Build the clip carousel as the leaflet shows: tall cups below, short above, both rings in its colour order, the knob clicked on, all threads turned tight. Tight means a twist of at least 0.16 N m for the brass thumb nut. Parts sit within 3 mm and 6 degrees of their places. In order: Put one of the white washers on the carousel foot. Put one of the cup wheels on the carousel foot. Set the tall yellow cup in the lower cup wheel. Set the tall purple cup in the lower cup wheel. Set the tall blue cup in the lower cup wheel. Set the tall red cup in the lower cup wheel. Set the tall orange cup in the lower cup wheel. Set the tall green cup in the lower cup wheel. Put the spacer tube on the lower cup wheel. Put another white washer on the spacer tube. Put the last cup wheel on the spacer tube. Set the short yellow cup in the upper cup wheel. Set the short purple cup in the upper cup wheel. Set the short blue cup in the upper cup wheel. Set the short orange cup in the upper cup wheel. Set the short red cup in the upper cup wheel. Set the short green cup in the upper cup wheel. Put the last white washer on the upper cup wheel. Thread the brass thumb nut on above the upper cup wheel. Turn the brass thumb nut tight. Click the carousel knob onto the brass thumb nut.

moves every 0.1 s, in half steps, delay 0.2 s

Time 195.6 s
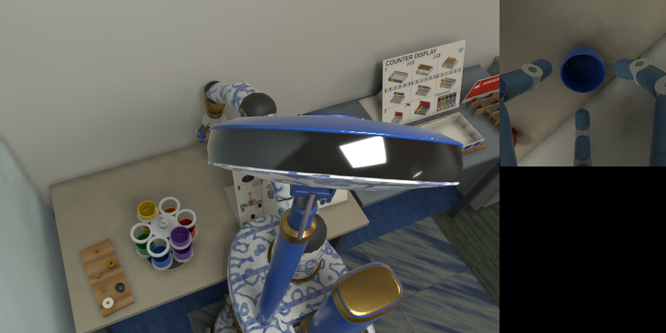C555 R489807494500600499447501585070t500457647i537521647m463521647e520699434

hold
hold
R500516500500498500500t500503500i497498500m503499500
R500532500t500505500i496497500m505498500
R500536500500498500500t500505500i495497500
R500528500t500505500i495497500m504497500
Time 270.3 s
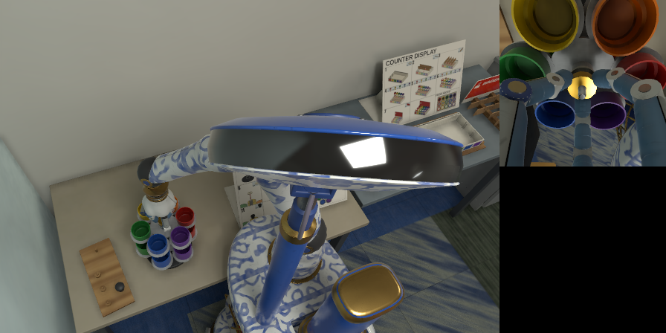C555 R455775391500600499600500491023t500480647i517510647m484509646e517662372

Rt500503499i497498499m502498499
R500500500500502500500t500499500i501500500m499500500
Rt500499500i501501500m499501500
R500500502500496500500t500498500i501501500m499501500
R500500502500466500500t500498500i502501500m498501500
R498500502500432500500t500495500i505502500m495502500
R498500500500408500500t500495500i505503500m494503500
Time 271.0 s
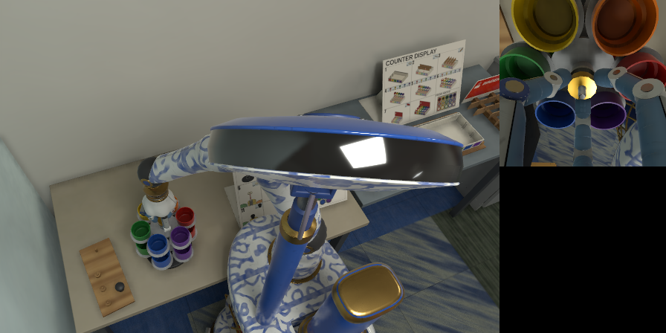C555 R455775391500600499600500491027t500478647i519511647m482511646e517662373

R500500500500396500500
R500500500500392500500
R500500500500392500500
R500500500500392500500
R500500500500392500500i500500499
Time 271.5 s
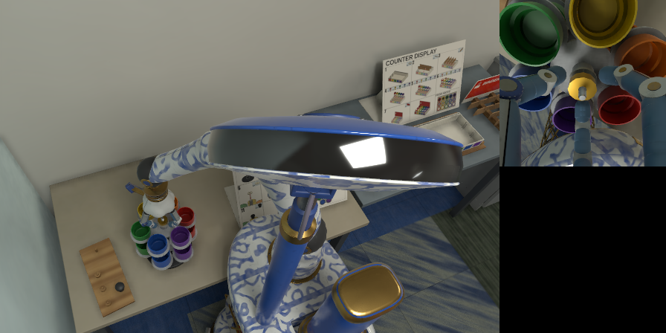C555 R455775391500600500575500566040t500472647i524514647m476514646e518662376

R500500500500390500500
R500500500500390500500
R500500500498390500500
R500500500498392500500
R500498500500392500500
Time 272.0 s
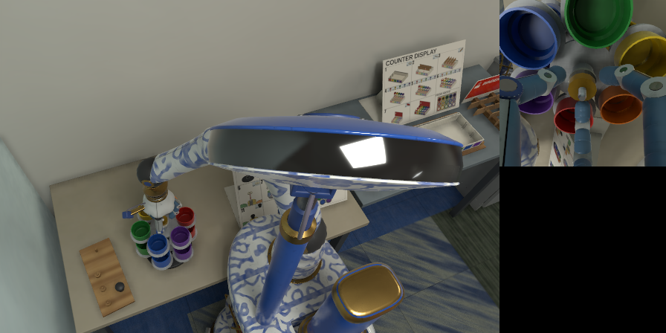C555 R455775391500600500485500599040t500472647i524514646m475514646e519663380

R502498500500392500500
R502500500500392500500
R500502500500392500500
R500500500500392500500
R500500500500392500500
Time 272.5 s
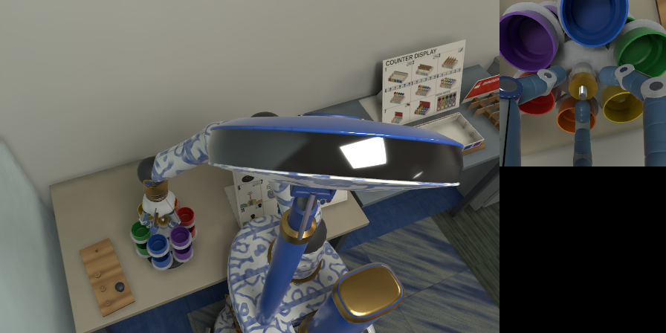C555 R455775391500600499409500542040t500472647i524514646m475514646e520663385

R500500500500392500500e505506530
R500500500500390500500
R500498500500390500500
R500498500500392500500
R500500500500392500500
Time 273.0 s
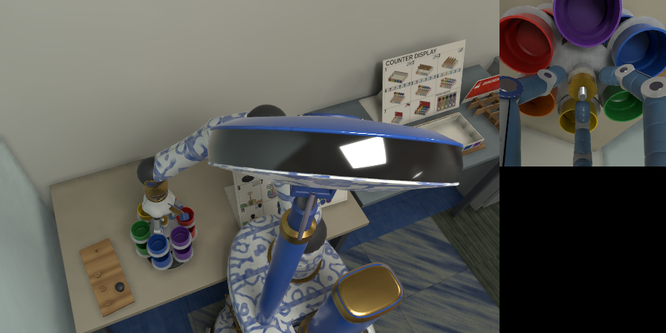C555 R455775391500600499415500447040t500472647i524514646m475514646e521664391

R500500500500392500500
R500500500500392500500
R500500500500392500500
R500500500500392500500
R500500500500390502500
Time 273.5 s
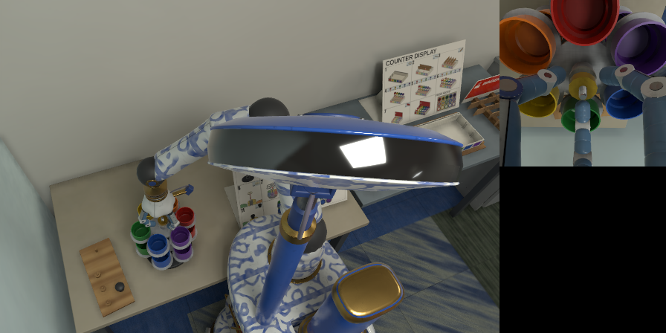C555 R455775391500600499499499400040t500472647i524514646m475514646e522667398

R502500500500392502500
R502500500500392500500
R500500500500392500500
R500500500500394500500
R500500500500400500500
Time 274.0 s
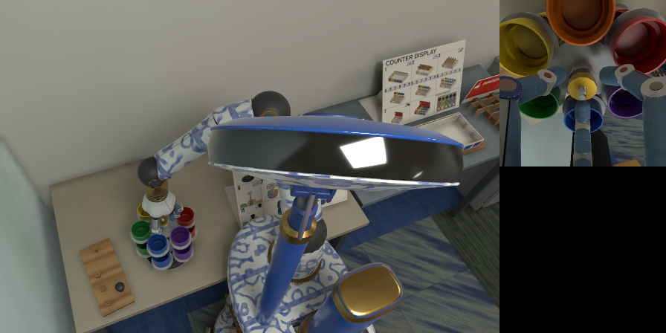C555 R455775391500600499583500445040t500472647i524514646m475514646e523671408

R500500500500414500500e502532544
R500500500500448500500
hold
hold
hold
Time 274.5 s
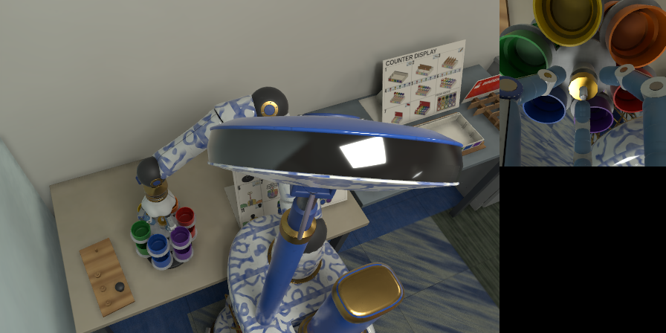C555 R455775391500600499598500520040t500472647i524514646m475514646e524678418

Rt500504499i498499500m502499500
Rt500506499i496498500m504498500
Rm504498500
Rt500505500i496498500m504498500
Rt500504500i496498500m504498500
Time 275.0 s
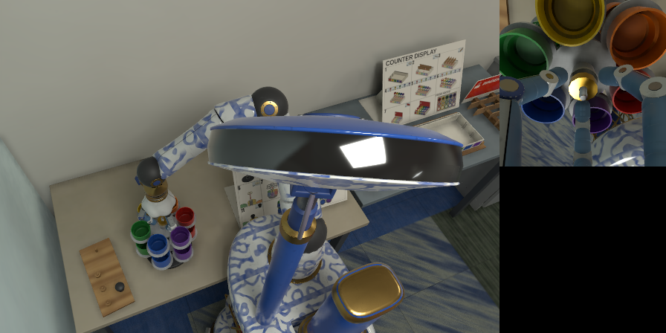C555 R455775391500600499598500521035t500475646i522513646m477513646e524678418

Rt500499500i496497500m504498500
Ri501500500m504498500
Rt500499500i501500500m504497500
Rt500503499i496498498m503498498
Rt500507498i491495496m507496496
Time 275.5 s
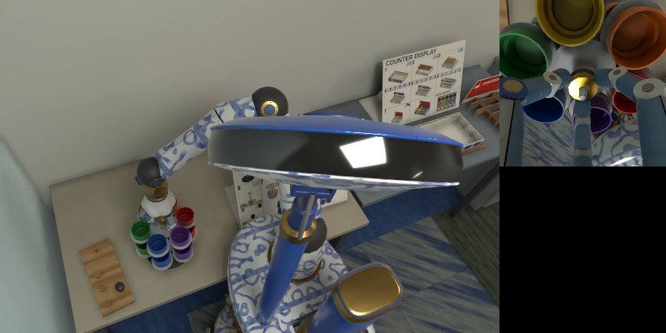C555 R455775391500600499598500521028t500477646i520511647m483510647e524678418

R500500500500504500500
R500500500500534500500t500507497i491495496m509495496
R500498500500568500500t500508497i489494495m510494495
R500498500500592500500i488494495m510493495
R500498500500604500500t500510496i486494494m512492494
R500498500500608500500t500511496i484493493m513491493
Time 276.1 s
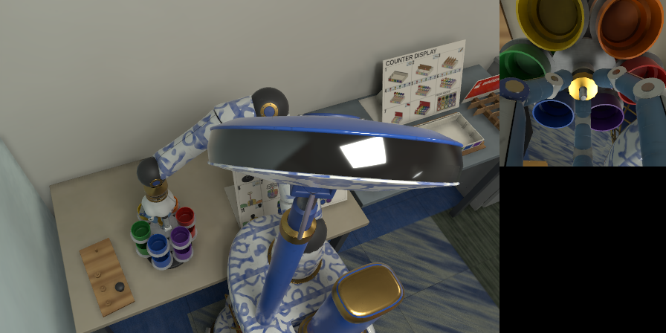C555 R455775391500600499599500489024t500480646i518510646m484510646e524676415

R500498500500608500500t500512495i483492492m515491492
R500498500500608500500
R500500500500608500500i483493492
R500500500500610500500
R500498500500608500500
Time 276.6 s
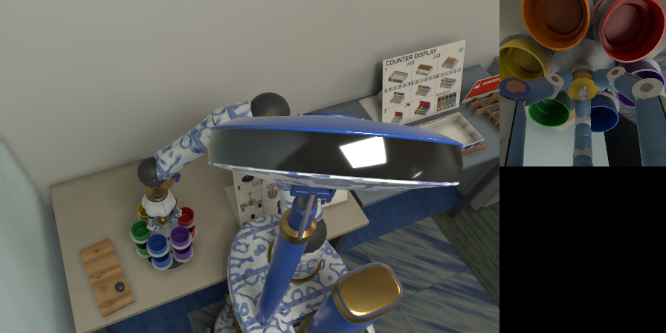C555 R455775391500600499545499411023t500480646i518509646m484510646e523669404

R500498500500608498500
R500500500500608498500
R500500500500608500500
R500498500500608500500
R500498500500610500500
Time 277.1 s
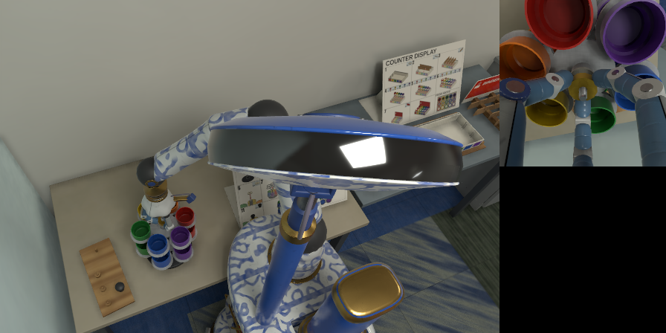C555 R455775391501600499450500413023t500480646i517509646m484510646e521666395

R500500500500608500500
R500498500500608500500
R500498500500608500500i483494492m515490492
R500500500500608500500
R500498500500610500500
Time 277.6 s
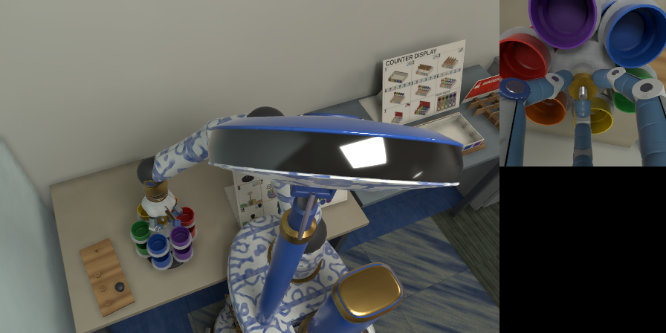C555 R455775391501600499400501494023t500480646i517509646m484510646e520664389

R500498500500610500500
R500500500500608500500
R500500500500608500500
R500498500500608500500
R500498500500608500500
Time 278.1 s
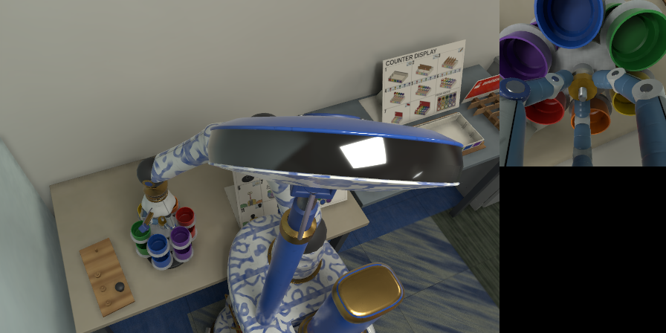C555 R455775391501600499440501580023t500480646i517510646m483509646e519663383

R500500500500608500500
R500498500500610500500
R500498500500608500500
R500500500500608500500
R502500500500608500500t500509496i485497494m512491493
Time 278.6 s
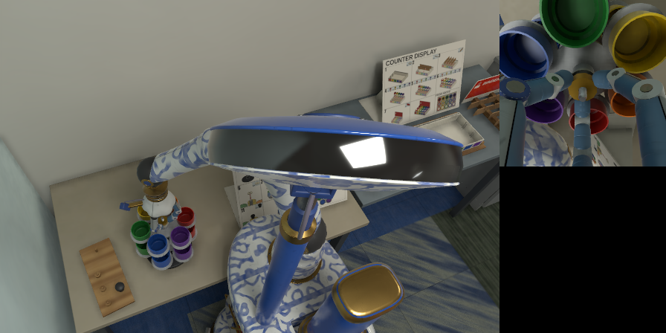C555 R455775391500600499535501594023t500480646i517510646m483510646e518663379

R502498500502608500500t500507497i486501495m508489495
R500498500502608500500t500508496i484502494m510485492
R498500500500600500500t500511495i485498494m508483493
R498500500500588500500t500514494i484496493m508481492
R500498496500554500500i485498494m506478492
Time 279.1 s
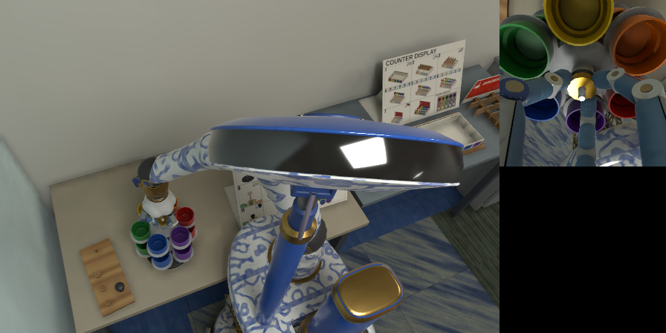C555 R455775391500600500597500524023t500479646i516510646m488516646e517663374

R498498496i488497495m504477493
Ri490495495m505477492
Rt500514493i490494494m507482492
R496500500500500500500t500511495i492495496m509490494
Rt500504499i497499499m503496499
R498500500500502500500t500499500i500501500m500501500
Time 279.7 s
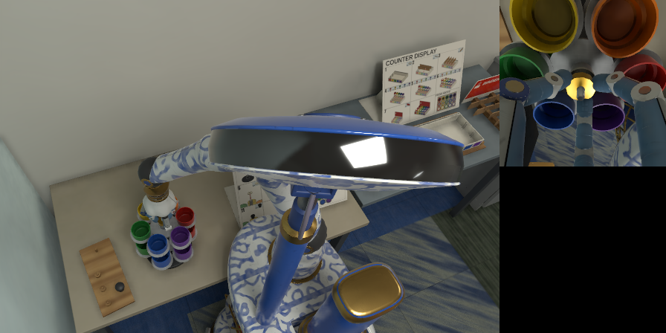C555 R455775391500600499600500492022t500479646i513512645m485511646e517663373

Rt500498500i501500500m499500500
R498500500500494500500t500498500i501500500m498500500
R496500498500464500500t500497500i501501500m498500500
R496500498500430500500t500494500i506502500m494502500
R498498500500408500500t500496500i508501500m493501500
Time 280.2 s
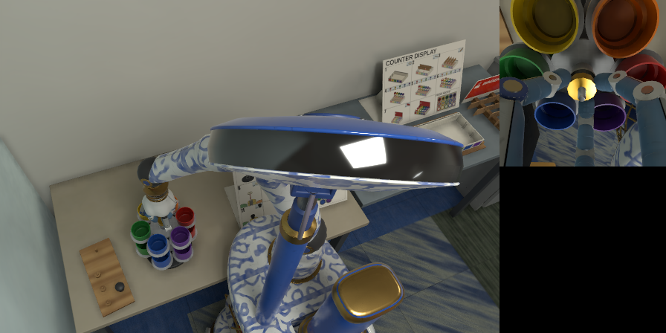C555 R455775391500600499600500492027t500477646i515513646m484514646e517663373

R500498500500396500500i509500500m494500500
R500500500500400500500i505499500
R500500500500412500500i502499500
R500500500500448500500
R502500500500480500500
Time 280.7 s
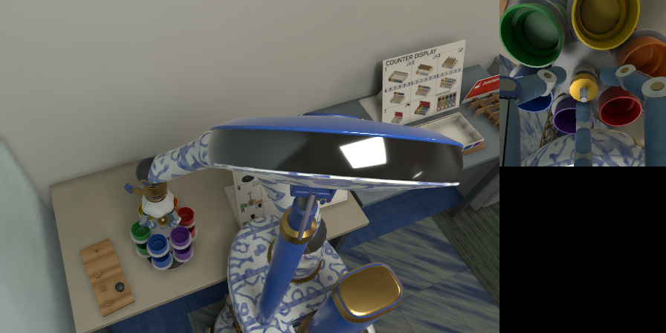C555 R454775391501600500576500566040t500473646i525515646m477514646e517663376

hold
hold
Rt500503500i498499500m502498500
Rt500505500i497498500m504497500
Ri497498500
Rt500505500i497498500m504498500
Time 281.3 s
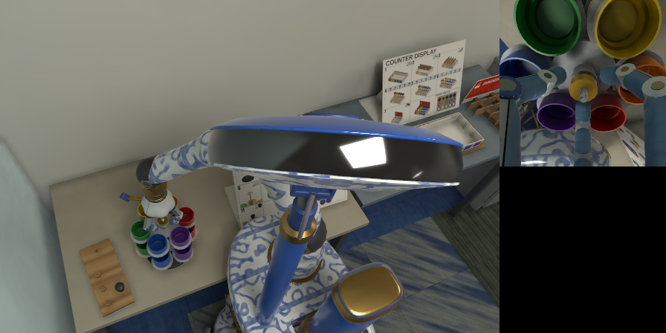C555 R455775391501600500558500582039t500473646i525514646m477514646e517663377

Rt500505500i497498500m504498500
Rt500505500i497498500m504498500
Rt500502500i496498500m499500500
Rt500499500m499500500
Ri496498500
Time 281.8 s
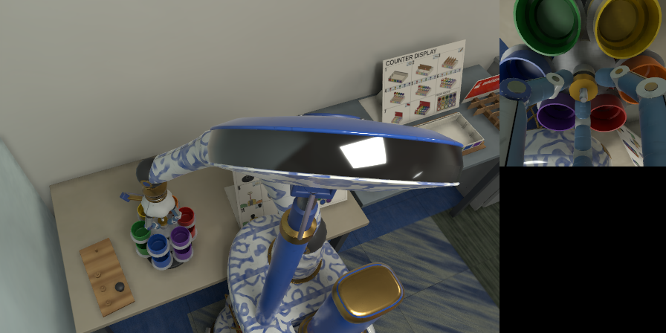C555 R455775391501600500558500581027t500480647i520511646m481511647e517663377

Rt500505498i497498499m506497498
Rt500509496i492496496m511494495
Rt500510496i491495495m512493495
R500498500500506500500t500510496i489494494m512493494
R502498500500536500500
R502498500500570502500i490495495
R502498500500594500500i489497495
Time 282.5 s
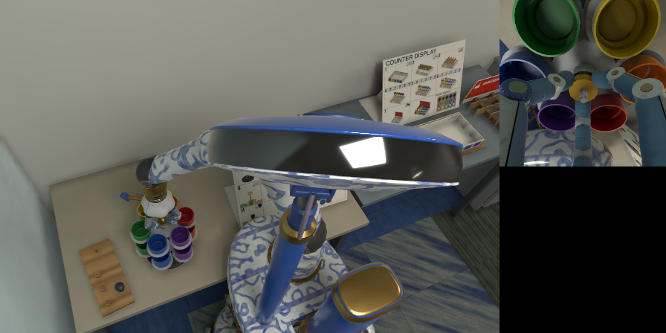C555 R455775391501600500562500579023t500482646i517509646m482511646e517663377

R502498500500604500500i487500495m509489495
R502498502500600500500t500510496i483502494m508485494
R502498502500588500500t500513494i482501493m506480493
R500498498500554500500t500515493i483499493m507478492
Rm508479492
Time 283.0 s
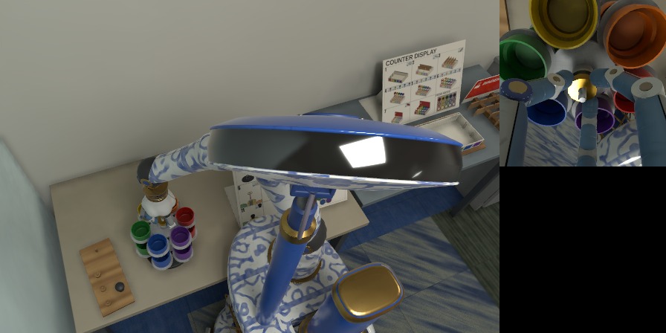C555 R455775391500600499600500507023t500481647i517507645m487517646e517663374

R502498498500504500500i482502493
hold
Rt500510495i488498495m510488494
Rt500504499i495501499m503495499
R500500498500502500500t500499500i500501500m499500500
Rt500499500i500501500m498500500
R502500498500496500500t500498500i501502500m498501500
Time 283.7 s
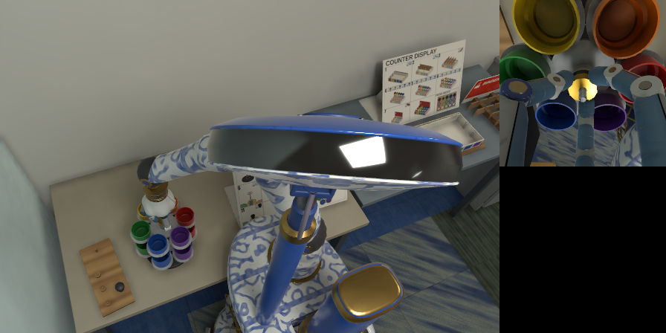C555 R455775391500600499600500491023t500481647i519505645m485514646e517663373

R502498498500466500500t500498500i501502500m498501500
R502498498500432500500t500494500i504505500m495502500
R500500498500406500500t500493499i505507500m494500500
R500500500500396500500i503507500
R500500500500400500500t500498500i501504501m497499500
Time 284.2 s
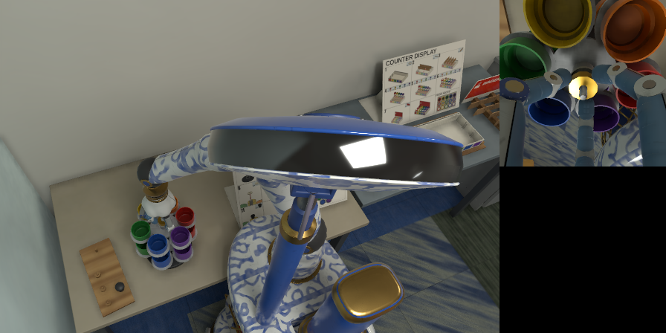C555 R455775391500600499599500514031t500477647i522507646m482515646e517662373

R500498500500414500500m498499500
R500500500500446500500
Ri499500500
hold
hold
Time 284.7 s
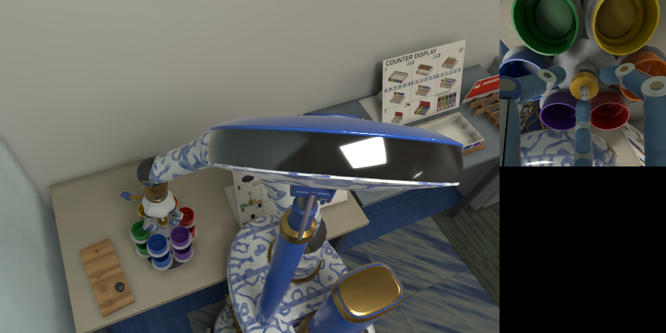C555 R455775390501600500560500580040t500472647i525514647m476514646e518663377

Rt500505500i496498500m504497500
hold
Rt500505500i496498500m504498500
Rt500505500i496498500m504498500
Rt500505500i496498500m504498500
Rt500505500i495498500m504498500
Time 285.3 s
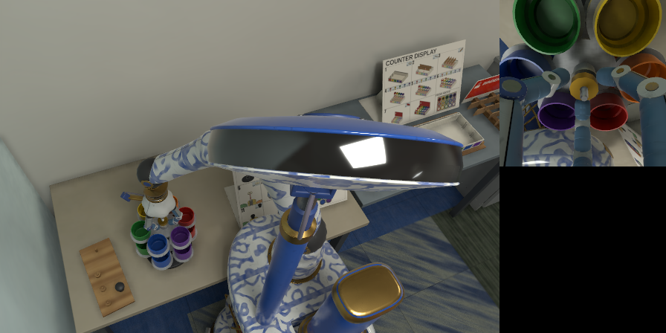C555 R455775390501600500559500580031t500477647i521512647m479512646e518663377

Rt500500499i500500499m502499500
Rt500505497i493496497m506496497
Rt500510495i487492493m512493493
Rm511493494
R500498500500518500500
R500498500500552500500i488494495
R500498502500582500500
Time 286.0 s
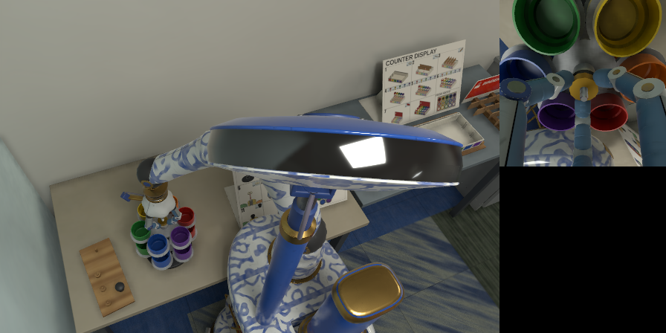C555 R455775390501600500559500580024t500481646i518510646m483510646e518663377

R502498500500600500500i486497495
R502498500500602500500i485500495m508489495
R500498500500596500500t500511495i485499494m506485494
R502500502500572500500t500512495i481499493m509486494
R502500500500536500500t500511496i484501494m508487494
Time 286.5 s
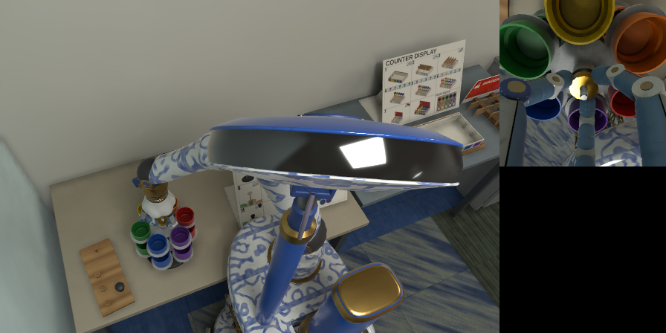C555 R455775390500600499597500523024t500481646i520507646m486512646e517663374

Rt500512495i482502493m510485492
Rt500513494i480503492m511483491
Rm510482491
Rt500506498i491499497m506492497
Rt500500501i500500501m500500501
R502498498500502500500t500499500i501501500m499500500
Rt500499500i501502500m498500500
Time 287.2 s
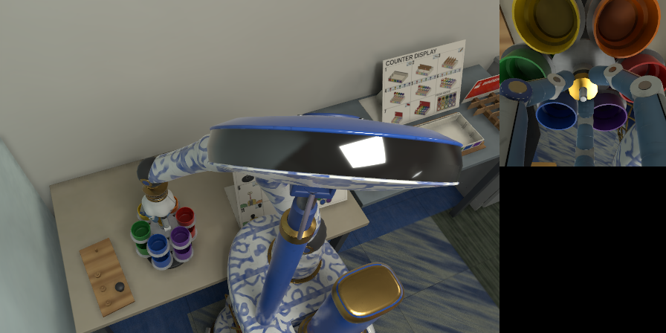C555 R455775391500600499600500490023t500481646i519504646m485513646e517663373

R502500500500482500500t500498499i501502499m498501499
R502500500500448500500t500498499i501502499m497501499
R502500500500416500500t500493499i504506500m494502500
R500500500500398500500t500493500i503507501m494501501
R500500500500398500500t500496500m495500501
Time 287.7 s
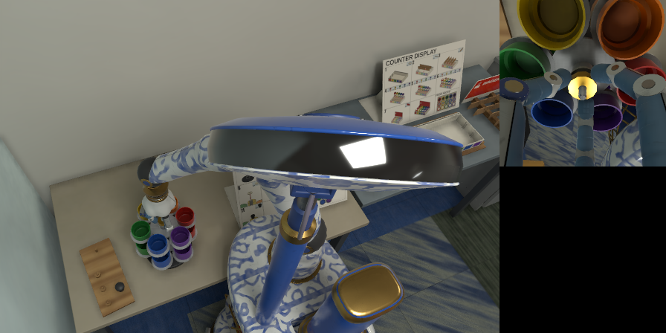C555 R455775391500600499600500506029t500478646i522506646m483514646e517662373

R500500500500406500500i500504501m497499501
R500500500500430500500i500502500
R500500500500464500500
hold
hold
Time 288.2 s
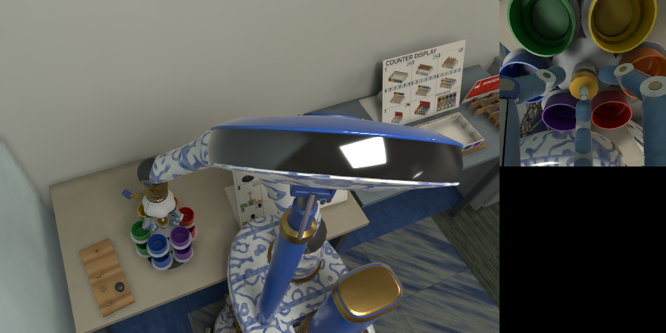C555 R455775390501600499563500578040t500472646i524513647m476514647e518663376

Rt500502500i498499500m503498500
Rt500504500i496498500m505497500
Ri496498500
Rt500504500i496498500m505497499
Rt500504500i496498500m505497499
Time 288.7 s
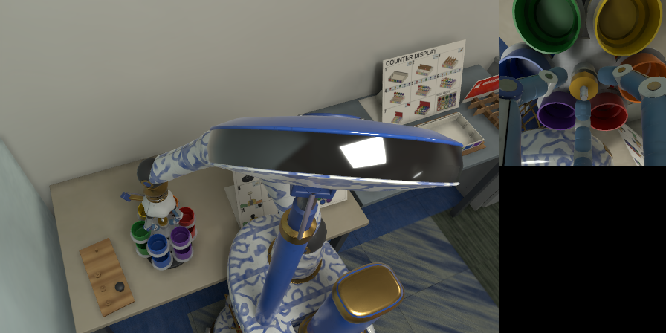C555 R455775390501600499559500581034t500475646i522512646m479512647e518663377

Rt500504500i496498500m504497500
Rt500504500i500501500m501499500
Rt500501500i498499499
Rt500504498i491495496m508496496
Rt500509496i485491493m514492493
R500498500500506500500t500512495i482490491m517490491
R500498500500536500500
